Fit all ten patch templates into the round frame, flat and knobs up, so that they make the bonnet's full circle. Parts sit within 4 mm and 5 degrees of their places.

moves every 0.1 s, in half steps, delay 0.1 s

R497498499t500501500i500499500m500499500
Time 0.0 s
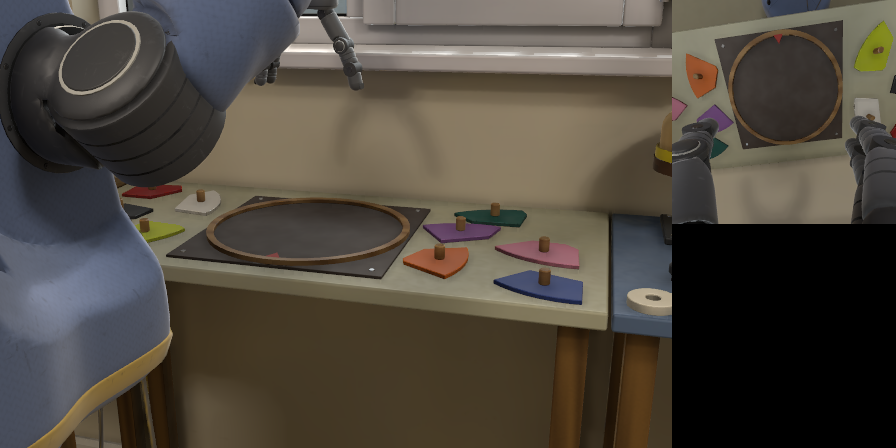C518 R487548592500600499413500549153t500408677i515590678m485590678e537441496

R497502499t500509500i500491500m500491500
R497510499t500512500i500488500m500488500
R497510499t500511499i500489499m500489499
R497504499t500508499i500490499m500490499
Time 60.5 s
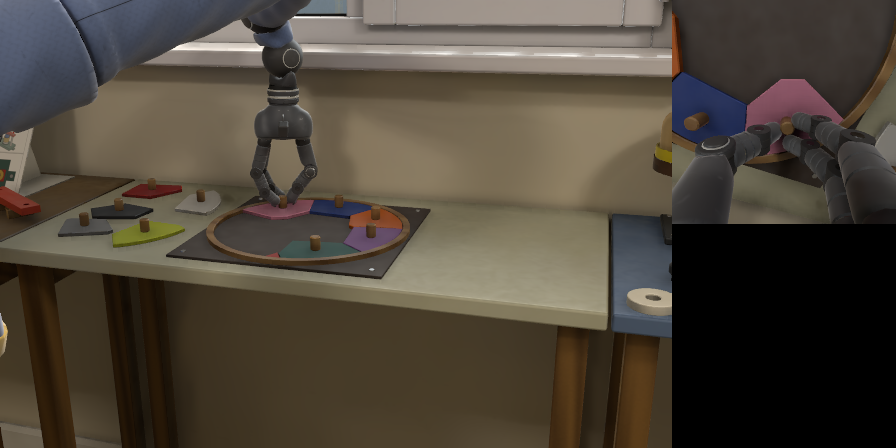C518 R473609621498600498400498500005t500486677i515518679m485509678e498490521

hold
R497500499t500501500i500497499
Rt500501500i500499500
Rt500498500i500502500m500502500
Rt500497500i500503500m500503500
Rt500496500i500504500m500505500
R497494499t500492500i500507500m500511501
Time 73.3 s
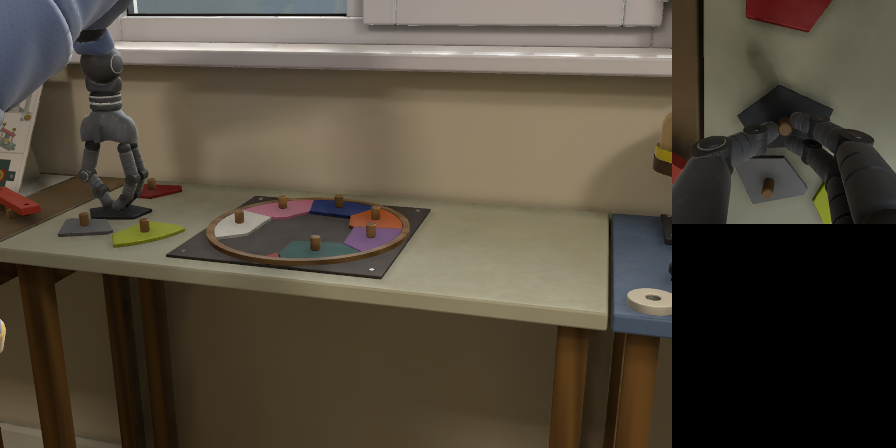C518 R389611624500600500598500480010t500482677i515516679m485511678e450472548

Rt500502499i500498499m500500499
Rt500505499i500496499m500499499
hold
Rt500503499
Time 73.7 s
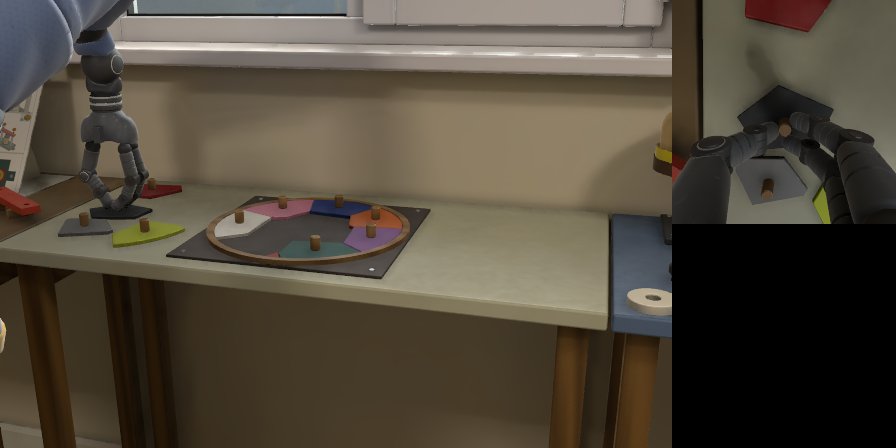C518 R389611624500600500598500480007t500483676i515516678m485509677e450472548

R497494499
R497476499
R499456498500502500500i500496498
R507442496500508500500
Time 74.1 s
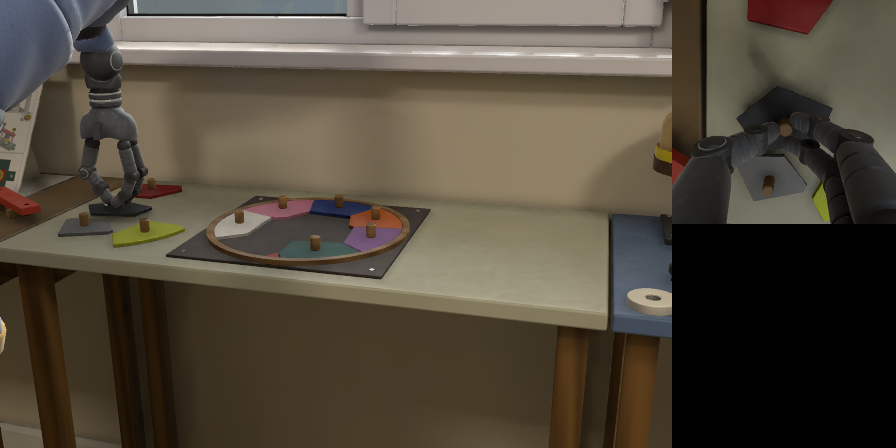C518 R389606624500600500598500479007t500483676i515516678m485509677e450469547

R518440495500518500500
R541450491500540500500i500496499e533484472
R558468485498560501500e552500470
R573484484498574501500
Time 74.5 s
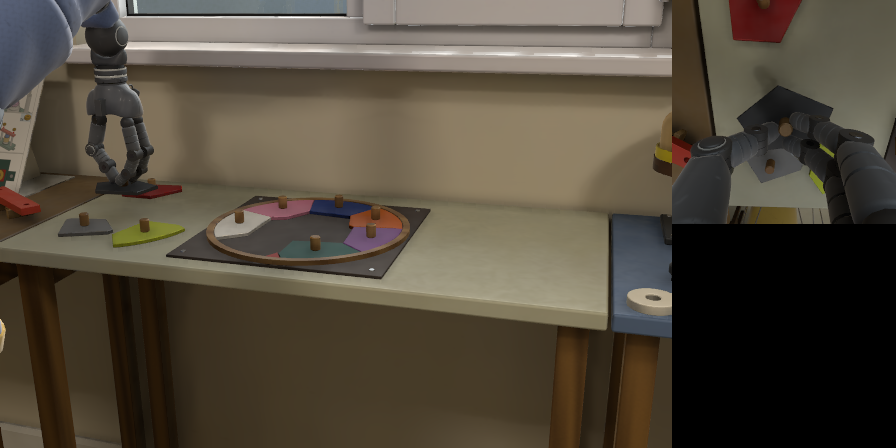C518 R397597622500600500589500454007t500483676i515516678m485509677e457465541

R579494481500578500500
R579500481500580500500
R576498480500580500500
R576498480497582499500
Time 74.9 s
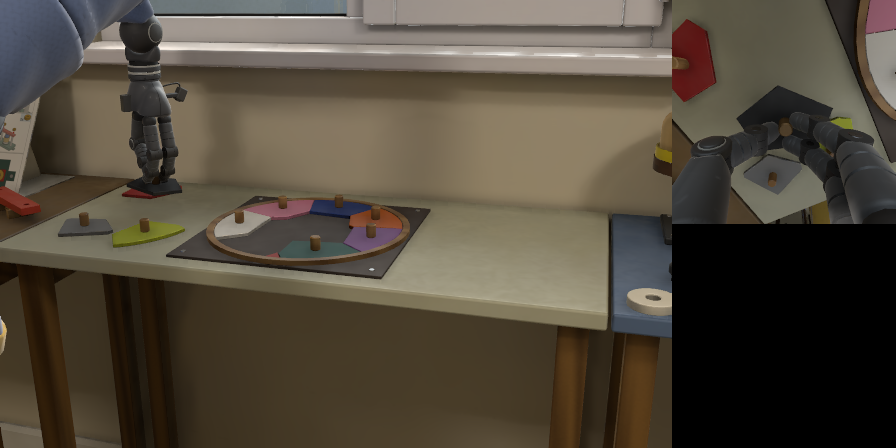C518 R414596618499600501549501413007t500483676i515516678m485509677e473471534

R577496482497580499500e556524468
R578498483500580500500e555524467
R575498483499580498500e554524465
R577498482499580498500e552528466
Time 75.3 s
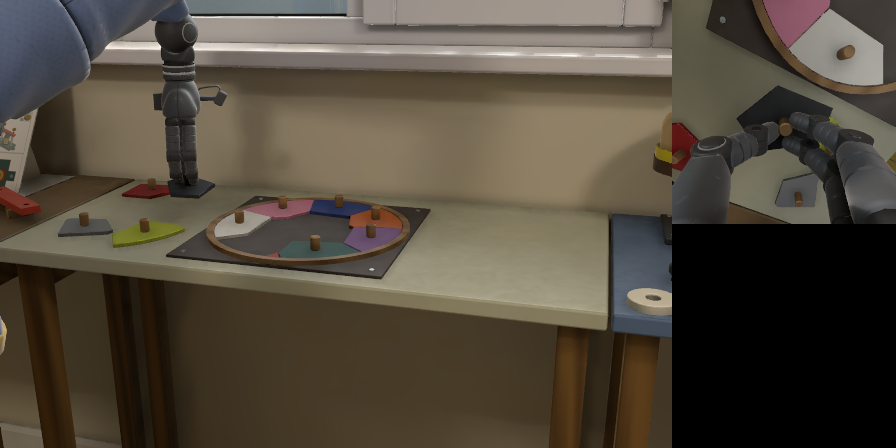C518 R431596614499600500492500400007t500483676i515516678m485509677e486475526

R575498483499580498500e549528465
R577498482500580500500e541514463
R577498482500580500500e529494463
R577496482500580500500e529498463
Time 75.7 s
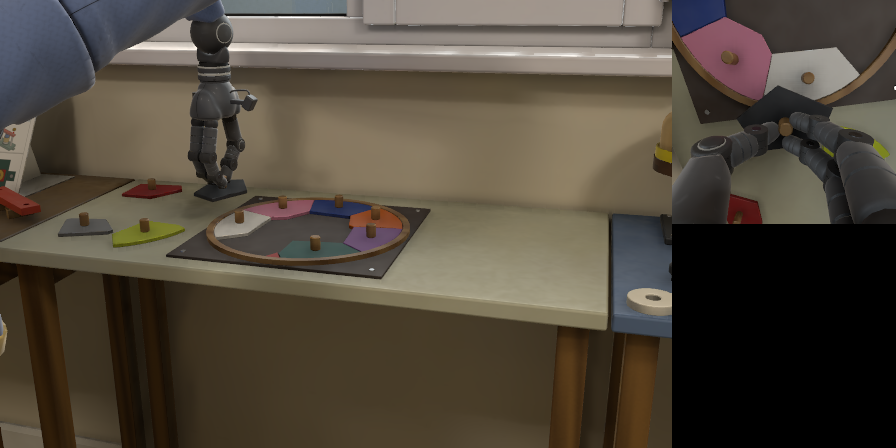C518 R447597611499600500439500421007t500483676i515516678m485509677e495478517

R575496483499580498500e538518465
R577500482499580498500e533514465
R577498482500580500500e522494467
R577496482500580500500e525498463
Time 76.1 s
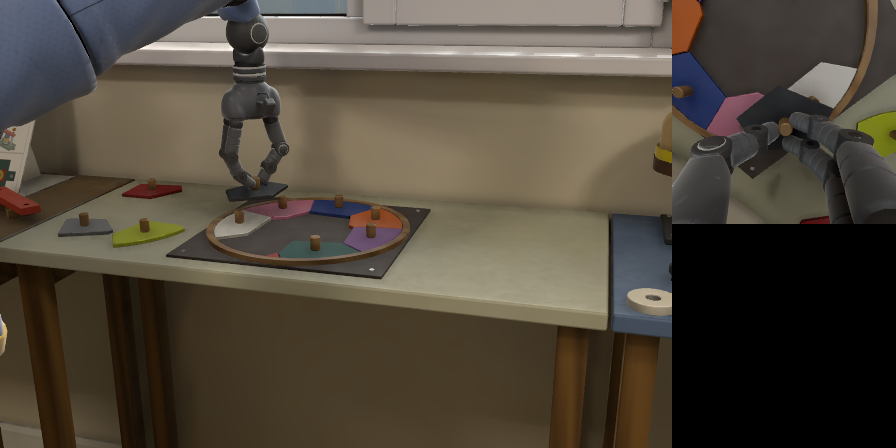C518 R464597607500600500405500468007t500483676i515516678m485509677e501478509

R577494482500580500500e531516466
R577500482500580500500e530518467
R575500483500578500500e518500471
R571502483499574498500e516502475
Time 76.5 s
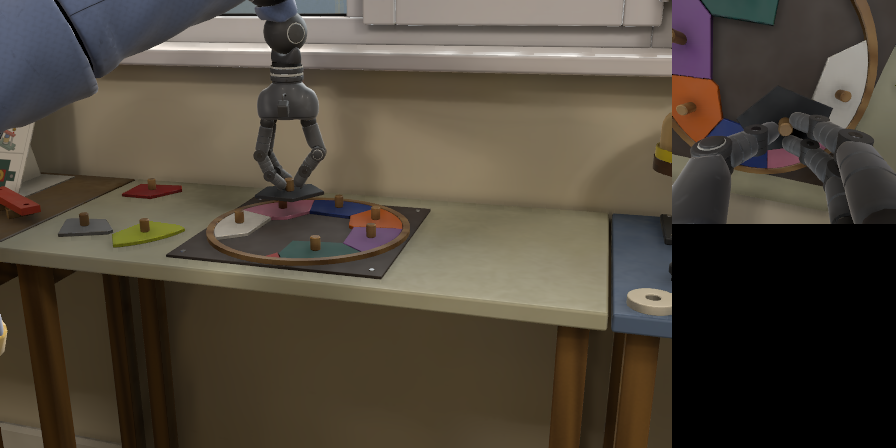C518 R481597603500600500403500526007t500483676i515516678m485509677e507479502

R560508484499564498500e520518479
R541526488500546500500e522534490
R526538492500528500500e517536497
R511536499500512500500
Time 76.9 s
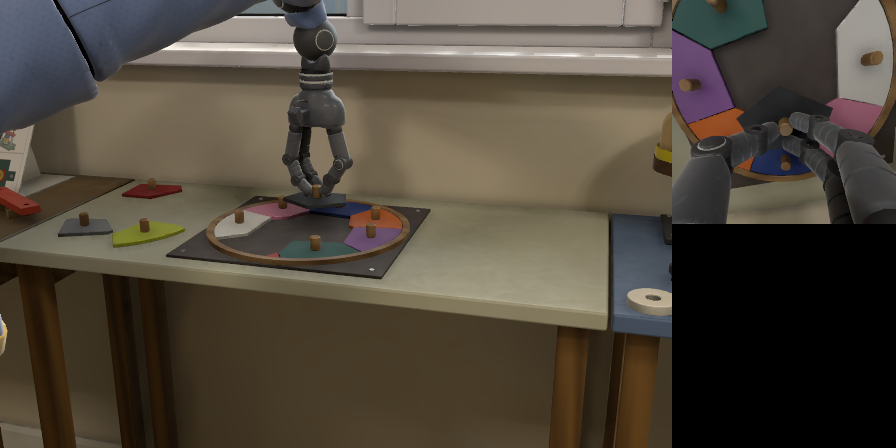C518 R491602601500600500418500558007t500483676i515516678m485509677e511484498

R500524500
R496510500
R496500500501500497500
hold
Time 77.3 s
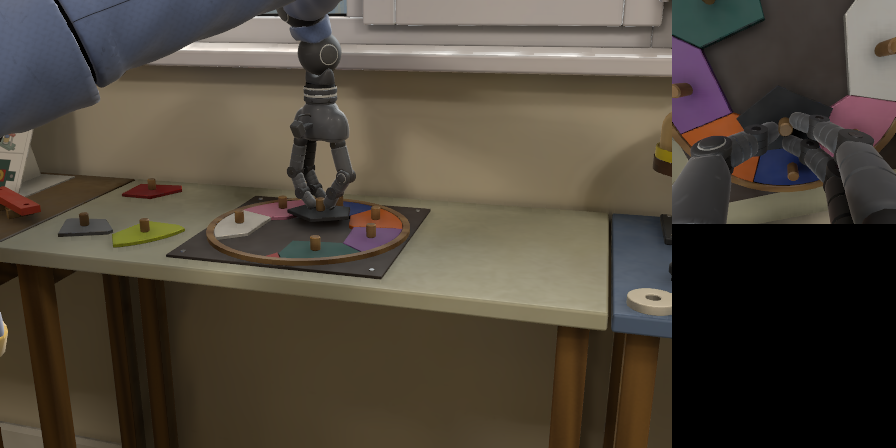C518 R491605601500600500419500559007t500483676i515516678m485509677e512486499

R497496499500500500500
hold
R497498499
R497502499501500502500
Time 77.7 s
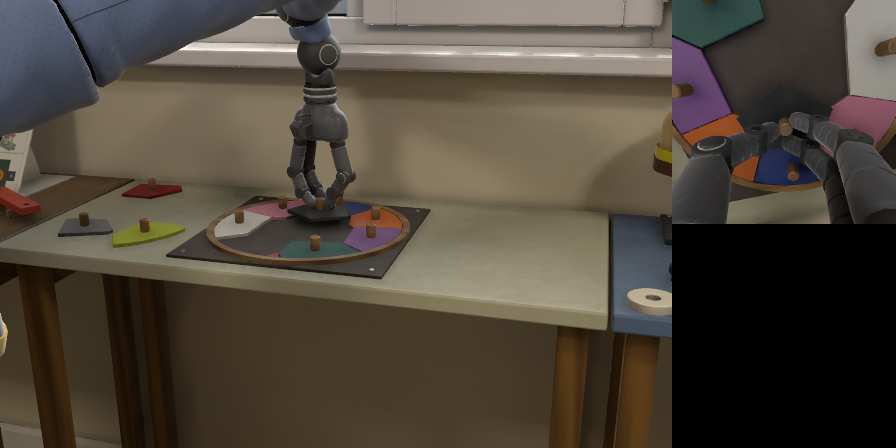C518 R491605601500600500419500559007t500483676i515516678m485509677e512486499

R496506498503498505500
R498510497504498507500
R499512498503500505500
R498508501502500503500
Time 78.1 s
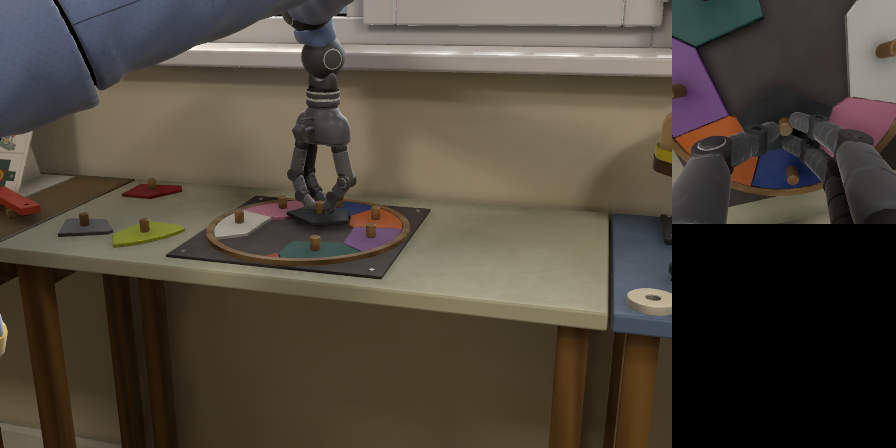C518 R492608600496600502419496559007t500483676i515516678m485509677e514489497

R498504504
R498500504
R498500504
R498500504
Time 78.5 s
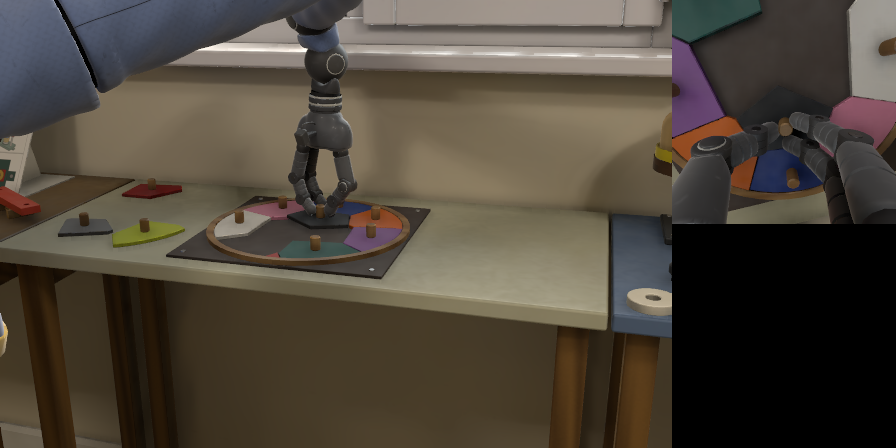C518 R492609601495600502419495558007t500483676i515516678m485509677e514490497

R498500501
hold
R497498499
hold
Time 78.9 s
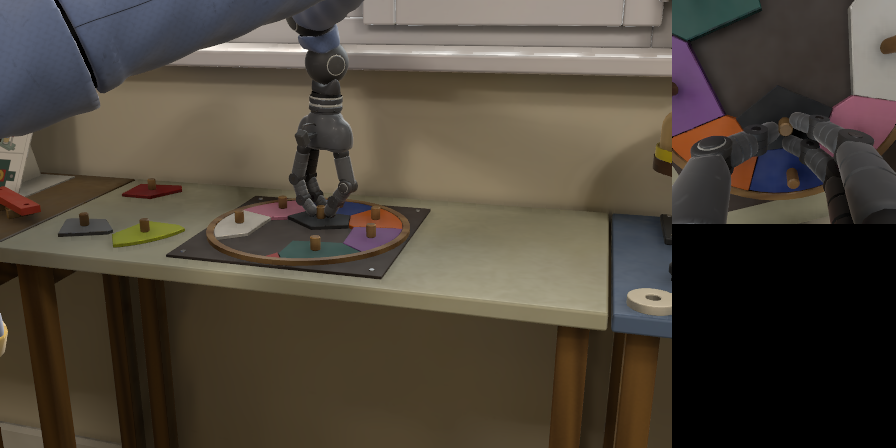C518 R492609601495600502419495558007t500483676i515516678m485509677e514490497

hold
R496496498
R496494498
R495494496
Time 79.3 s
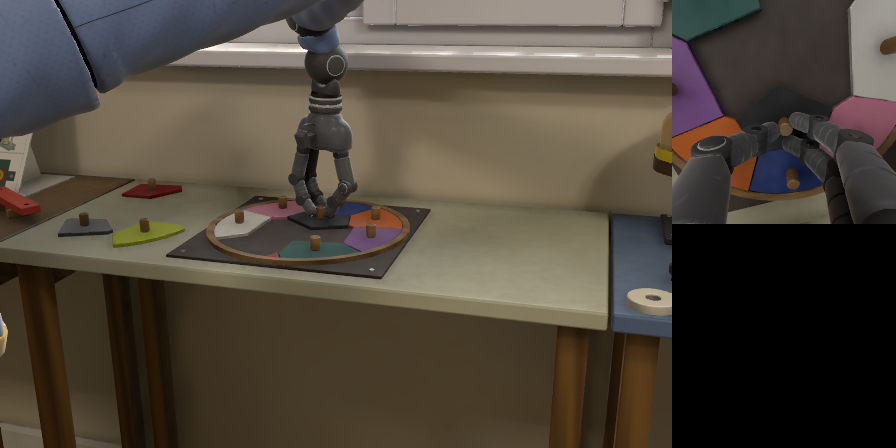C518 R492609601495600502419495558007t500483676i515516678m485509677e514490497

R494496497
R495500498
hold
R499500503
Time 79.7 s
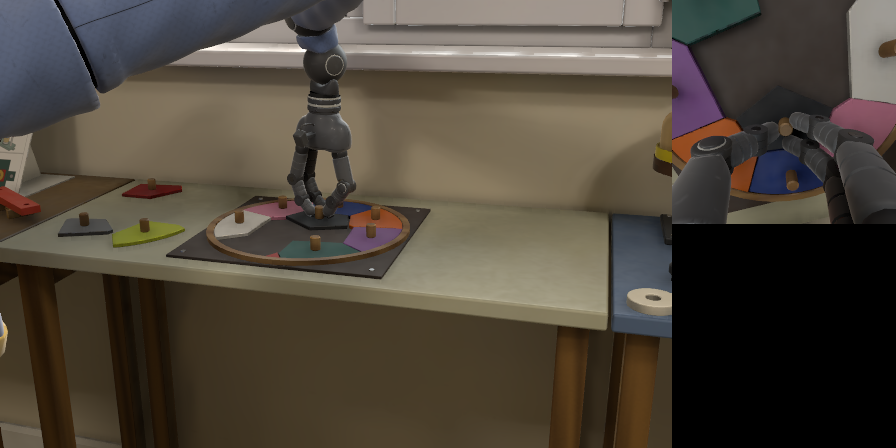C518 R491610601495600502419495558007t500483676i515516678m485509677e515490497

R502498503
hold
R498498501
hold
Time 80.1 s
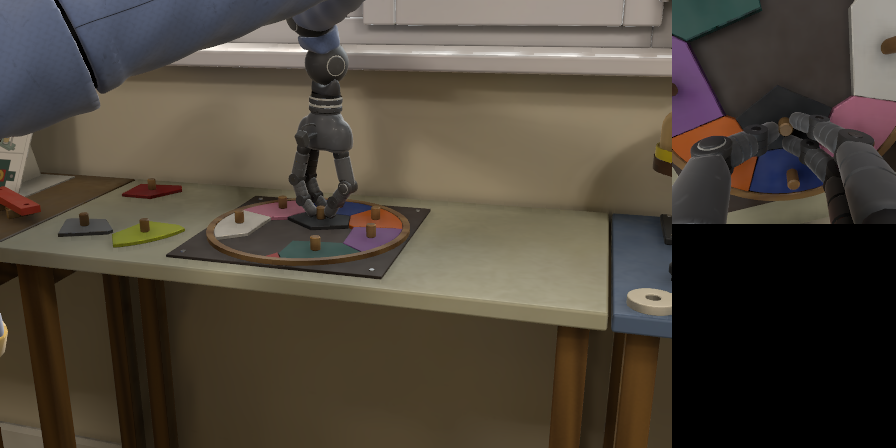C518 R492610601495600502419495558007t500483676i515516678m485509677e514490497

hold
R496498498500498500500
R495500496t500502500i500495498
R494500497500498500500
R494498497
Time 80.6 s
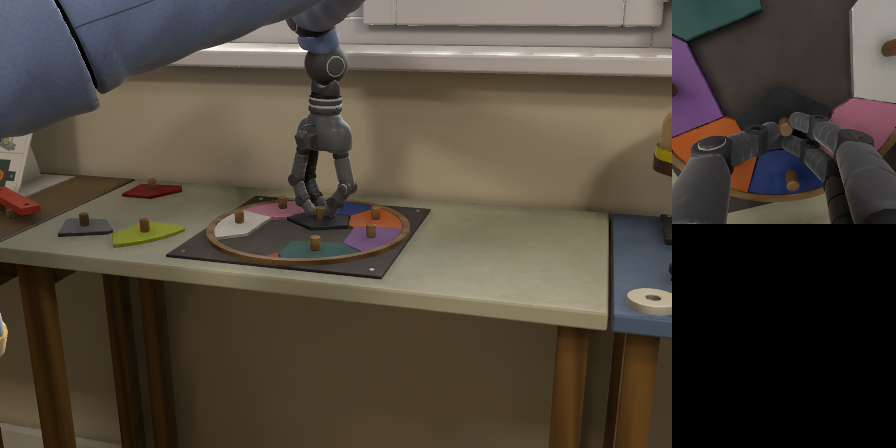C518 R491610601495600502418495557006t500483676i515515678m485509677e515490497

R494498497
R497498495500504500500
hold
R500498496500504500500
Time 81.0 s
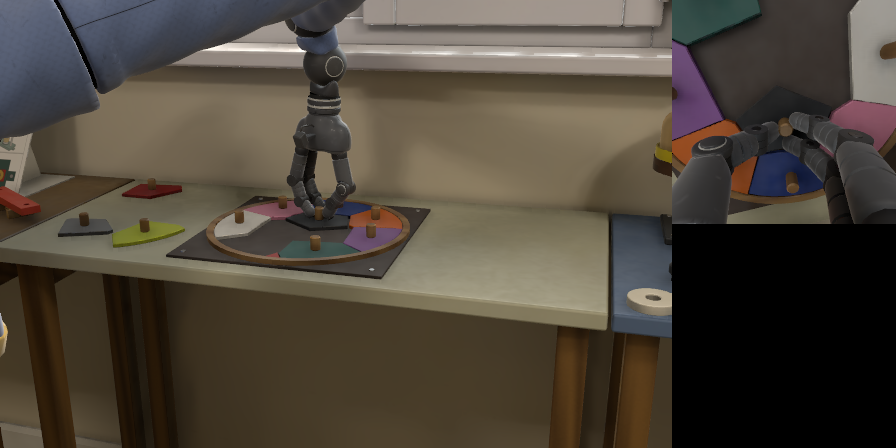C518 R491610600495600502419495559006t500483677i515515678m485509677e515491496

R502498499500500500500
R503498501500496500500
R501498502500494500500
R499498503
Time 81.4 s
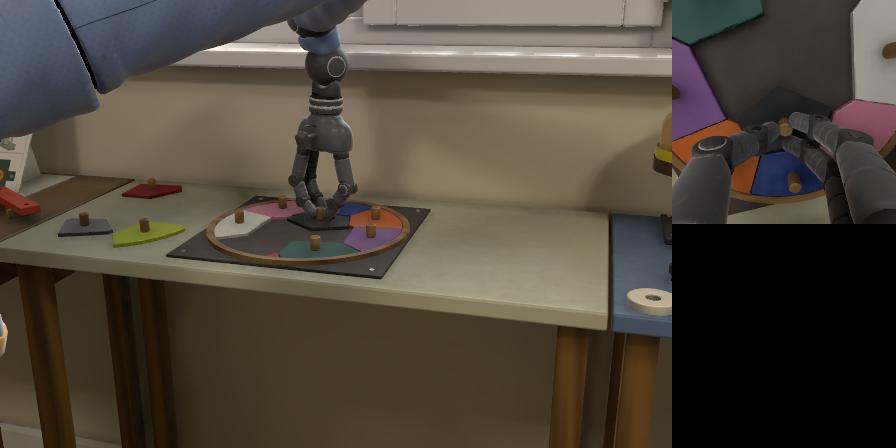C518 R492610600495600502418495557006t500483677i515515678m485509677e515491496

R498498504499502498500
R496498505499506498500e494498510
R496498505500504500500
R498498504500498500500
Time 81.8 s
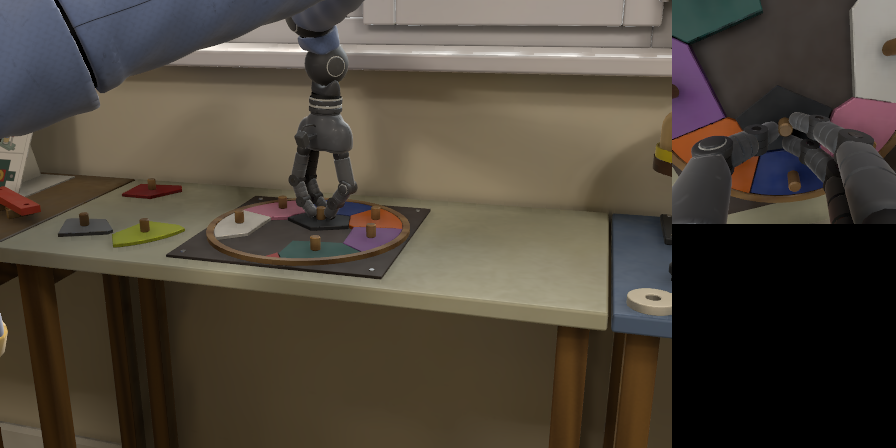C518 R492610601495600502419495559007t500483677i515515678m485509677e514490497

hold
hold
hold
R497494499
R497490499
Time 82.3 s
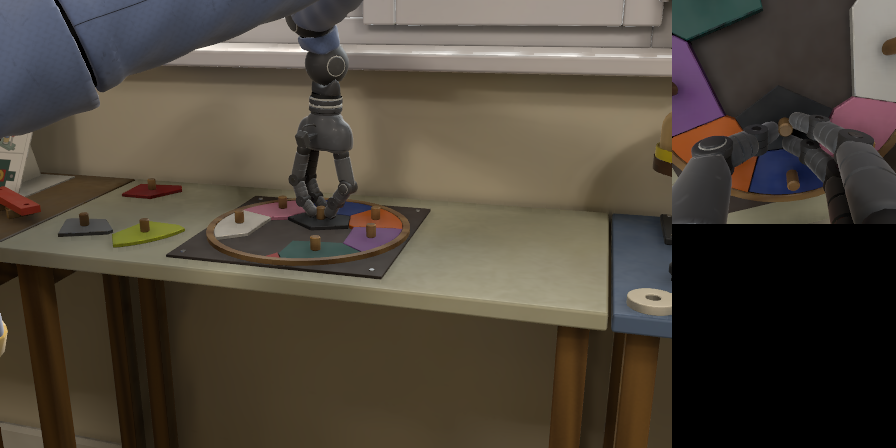C518 R492610601495600502419495558007t500483677i515515678m485509677e514490497

R496486498
R494484497500498500500
R494486497
R494490497500496500500
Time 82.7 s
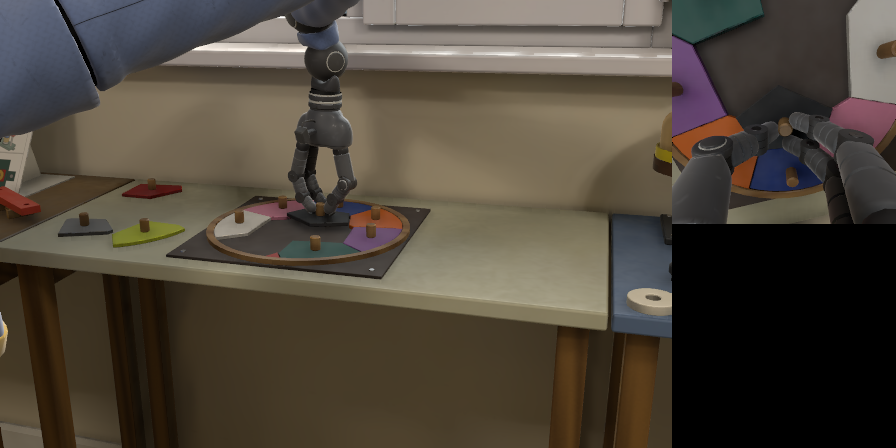C518 R491607601495600502418495557007t500483677i515515678m485509677e514488497

hold
R497496499
hold
hold
R498502501502502499500
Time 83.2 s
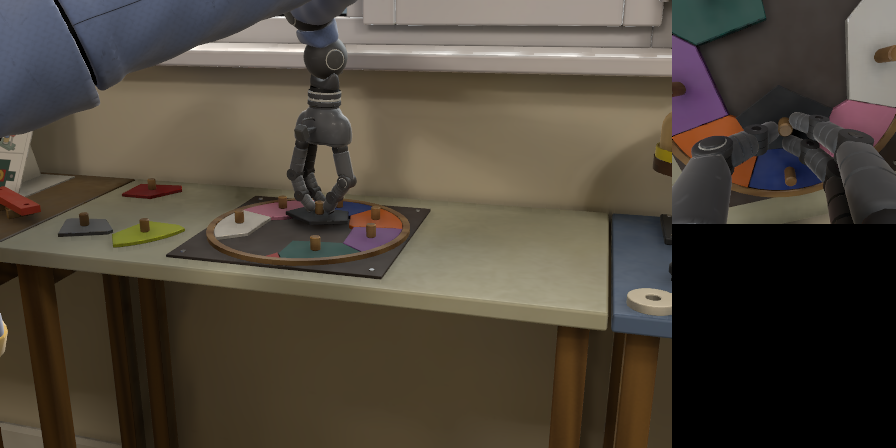C518 R491607600495600502417495556007t500483677i515515678m485509677e514488496

R498506501503504498500
R498508501502504496500
R496504500502502496500
R497502502
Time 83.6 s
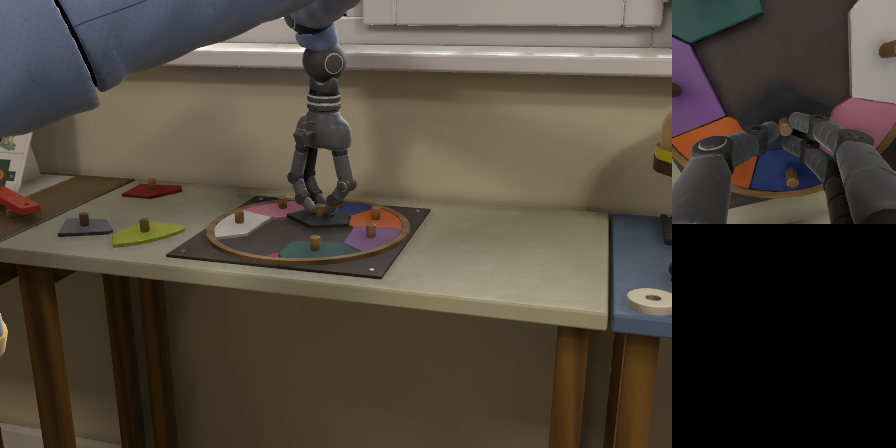C518 R491609601497600504418496558007t500483677i515515678m485509677e515489496

hold
R499500503
R498500504
R498500504
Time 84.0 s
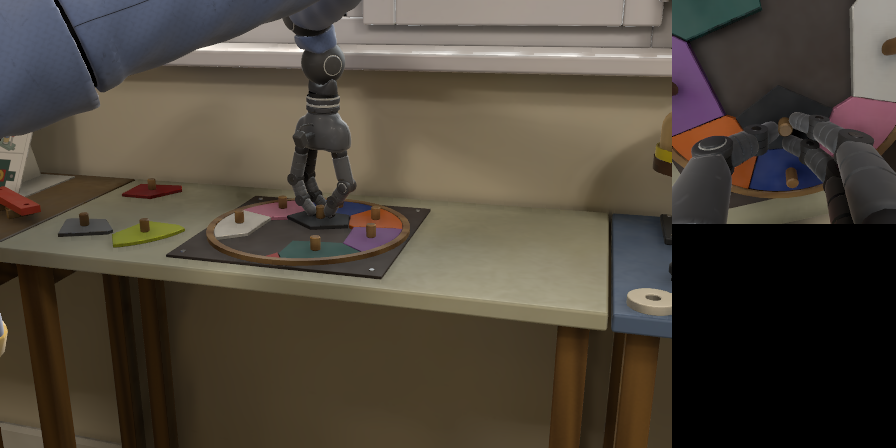C518 R491610601497600504418495558007t500483677i515515678m485509677e514490496

hold
R497498499
R497498499
hold
hold
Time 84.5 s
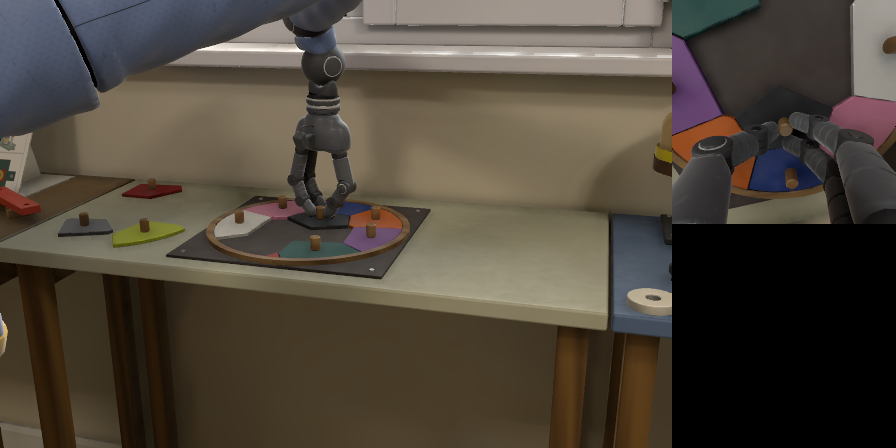C518 R491610602497600504418496558007t500483677i515515678m485509677e514490497

R497500499t500502499i500498499
Rt500499500i500499500
R497500499t500498500i500502500m500502500
Rt500497500i500503500m500503500
Rt500496500i500504500m500505500
R497494499t500492500i500508500m500512500
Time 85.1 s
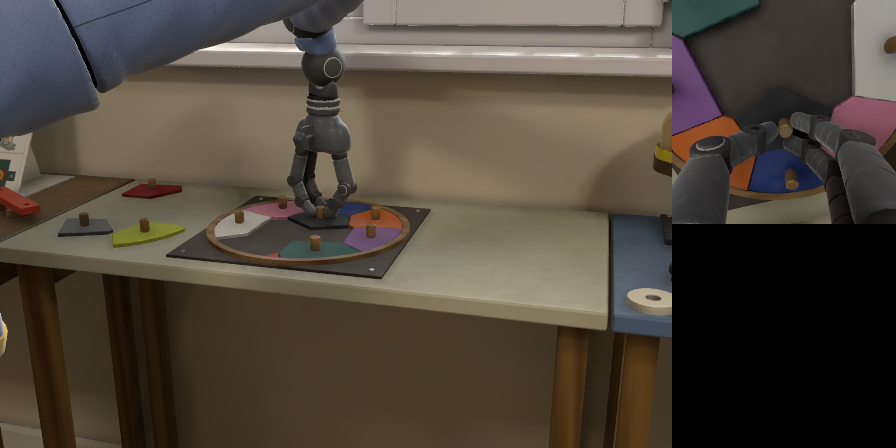C518 R491610602497600504418495558012t500481677i515518678m485511677e514490497

R497476499t500489500i500508500m500514501
R496458500t500493500
R486448508t500498500
R473452518502498499500e483474514
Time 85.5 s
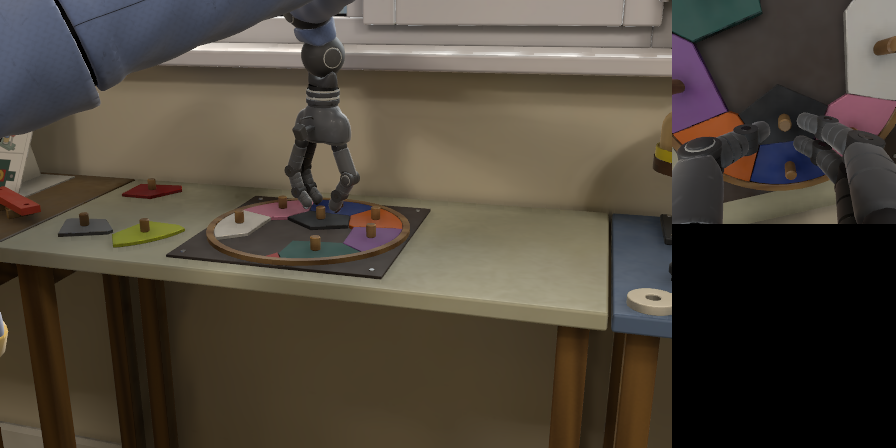C518 R491603602497600504418495558031t500471677i515526678m485524678e514487496

R450466533
R428480548503498498500t500501500m500501500
R413494557505496497500
R408496561505496497500e461502561
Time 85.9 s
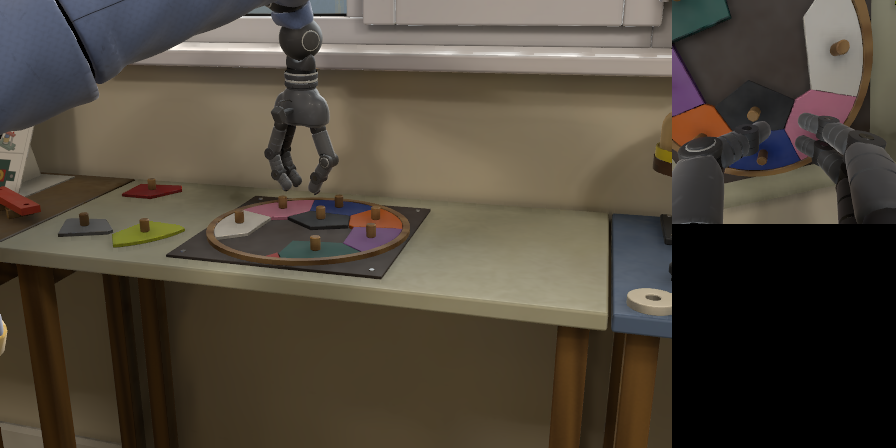C518 R477599611499600507417495556031t500473677i515526678m485526678e508484505

R407496559505496497500e458502563
R406496560506496499500e456504564
R410496560506496499500e457508561
R410498560506496499500e453510563
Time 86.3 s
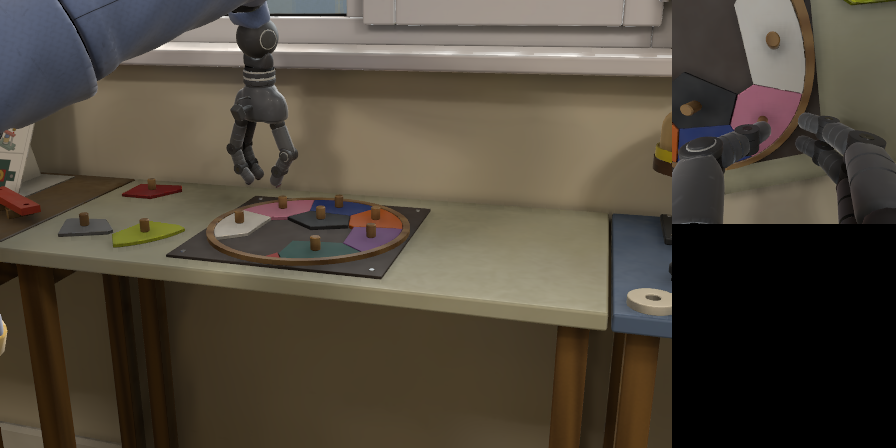C518 R459599624500599510416494553031t500473677i515526678m485526678e498484518

R407500559506496499500e450512563
R407498559506496499500e448510562
R407496559506496499500e444508559
R408496561506496499500
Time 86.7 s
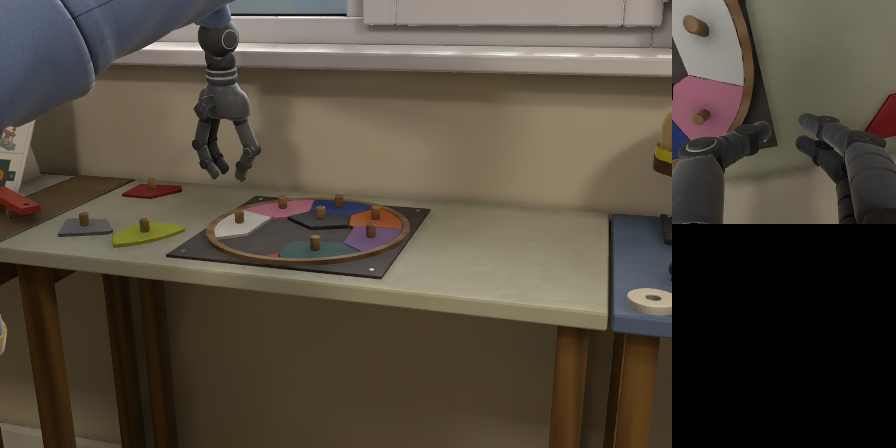C518 R440599637500599514414493551031t500473677i515526678m485526678e486484531

R410498560508498498500
R410498560508498498500
R409498559506496499500e431512557
R409498559506496499500e426508556
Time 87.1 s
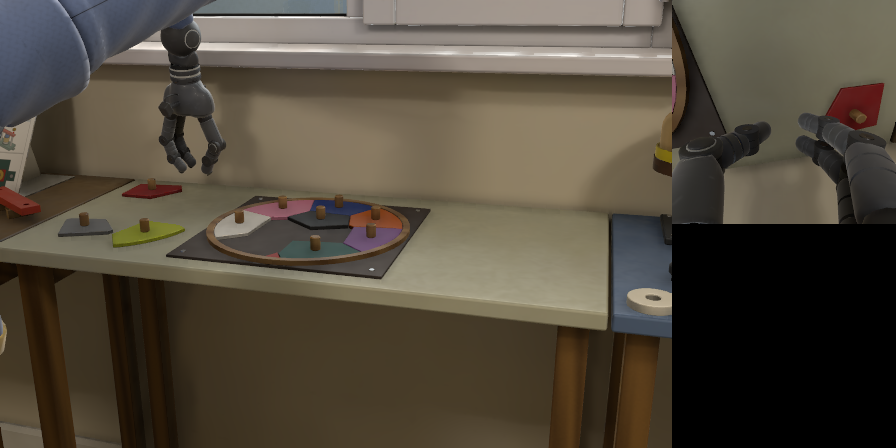C518 R421599650501598518413492549031t500473677i515526678m485526678e472486543

R411498558506496499500e426508551
R414498556506496499500
R428500548506496499500
R443502537505498497500
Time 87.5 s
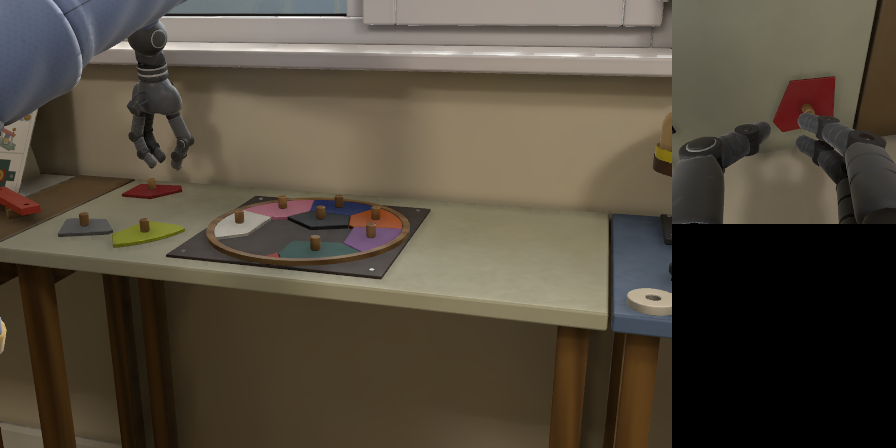C518 R404599661502598521411492546031t500473677i515526678m485526678e457488552

R464506522
R480508509
R494506501
hold
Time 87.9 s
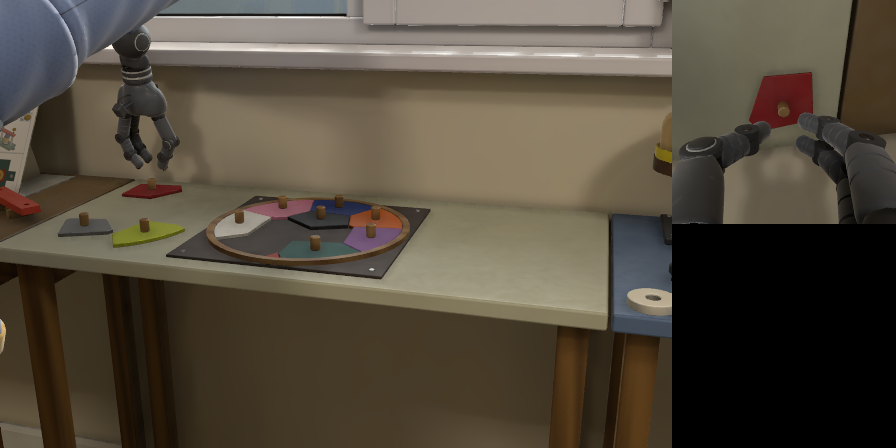C518 R399601665503598522411492546031t500473677i515526678m485526678e452490555

hold
hold
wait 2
R501498497
hold
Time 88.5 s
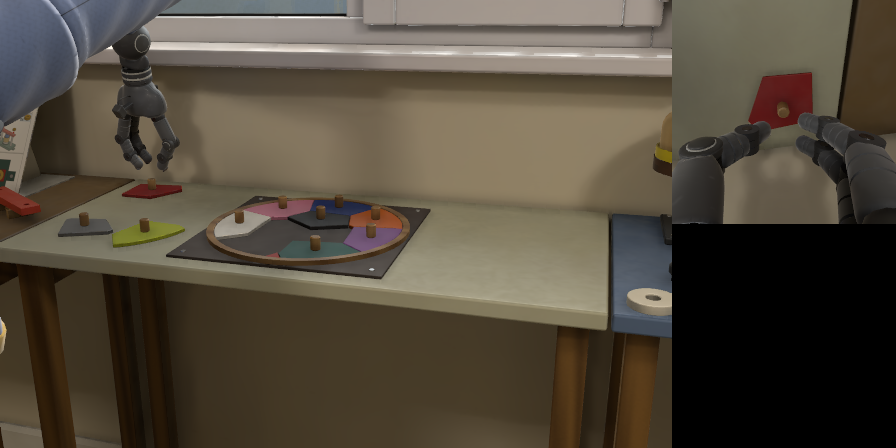C518 R399601665503597522411492546031t500473677i515526678m485526678e452490555

hold
hold
R499512498t500505500i500495500m500495500
R499526498
R497536499t500505500i500495500m500495500
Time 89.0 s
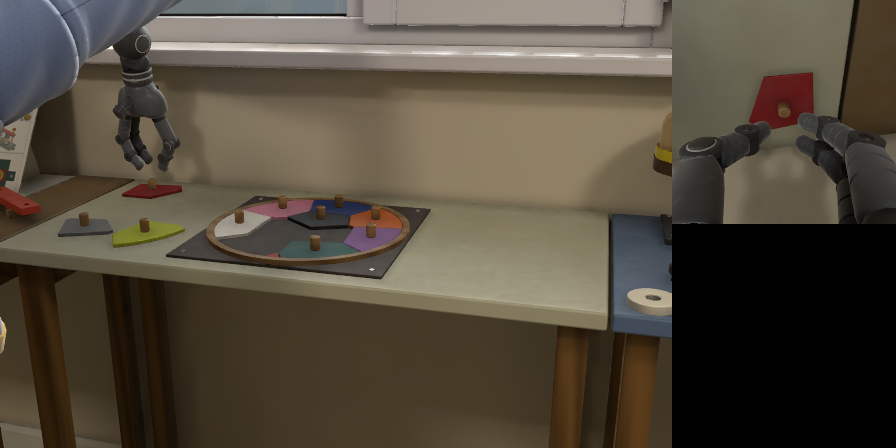C518 R399603664503597522411492546026t500475677i515524678m485524678e452492556

R497534499t500505500i500495500m500495500
R499526498t500505500i500495500m500495500
R499518498t500505500i500495500m500495500
R499508498t500505500i500495500m500495500
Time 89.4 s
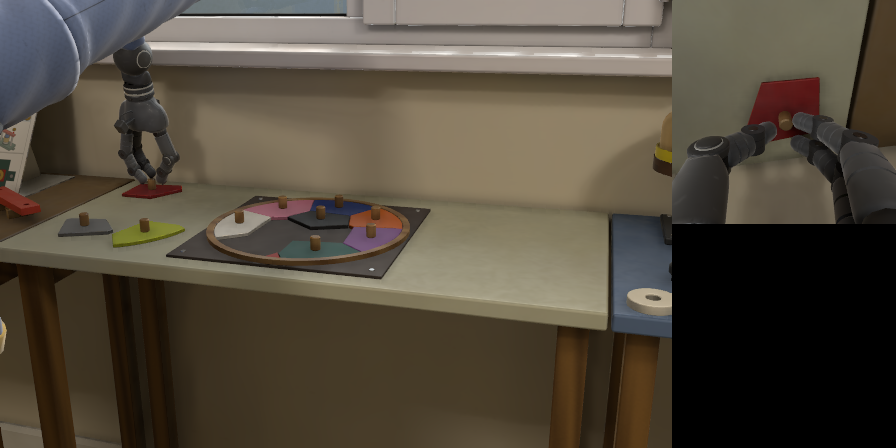C518 R399610665503597522411492546014t500481677i515518678m485518678e453496557

R499504498t500505500i500495500m500495500
Rt500499500i500500499m500495500
Ri500500499m500495500
Rm500495500
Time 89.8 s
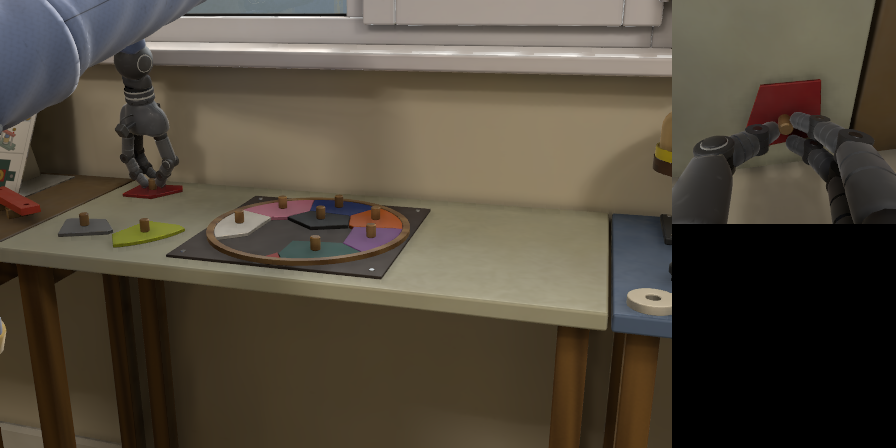C518 R399611664503597522411492546009t500483677i515517678m485512678e453496557

Rt500502500i500499500m500499500
Rt500505498i500497499m500499499
hold
R497494499i500496499m500499499e496496500
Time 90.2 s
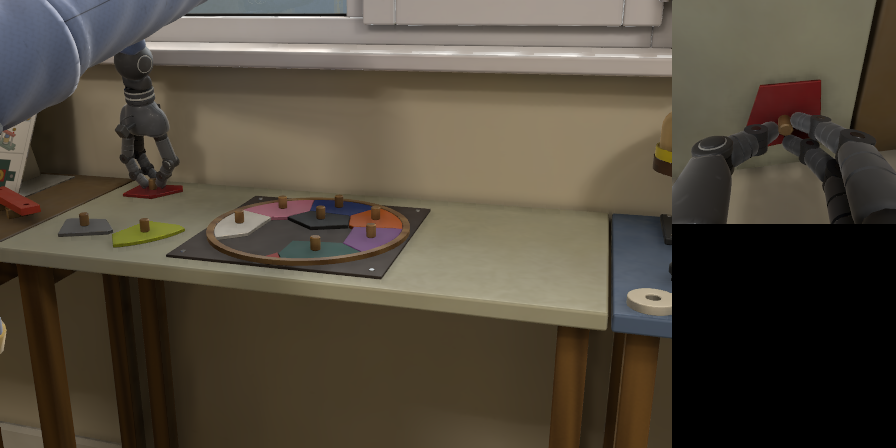C518 R399611665503597522411492546007t500484676i515517678m485509678e453496557

R499476498t500503499
R498456497
R505440493500496500500
R513438483500492500500
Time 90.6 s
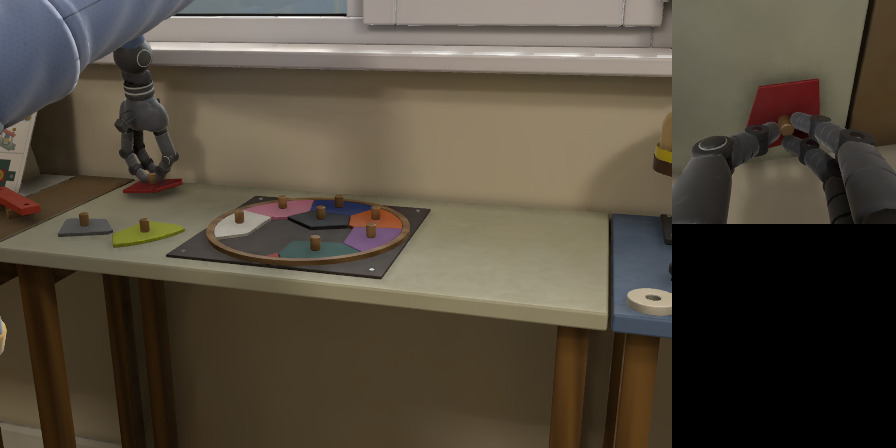C518 R399605664502597522411492545006t500484676i515517678m485508677e453491555

R533450465500482500500
R548468447500474500500e565468452
R564484434500466500500e581472440
R568492429500462500500e587480435
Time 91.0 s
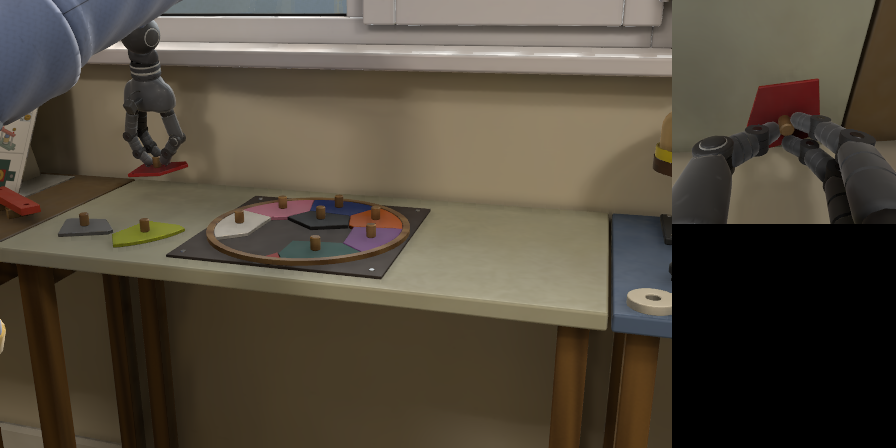C518 R407596656500597523406492532006t500484676i515517678m485508677e466483545

R569498427498462501500e585490436
R569498427498462501500e582488430
R567496428500462500500
R567498428499462498500
